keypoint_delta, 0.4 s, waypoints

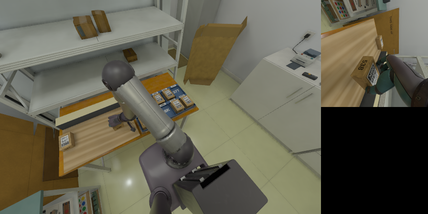R -339 742 366, -33 78 53, -85 0 -53, 49, tips 15 4 125, 15 90 126, 7 45 63, -10 42 56, -22 42 51. Base. Camera 1619, 0 83 56, 100 0 0

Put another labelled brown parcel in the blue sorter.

R615500540491500492515500509t500515500i501485501m500500500r499501499l501499501
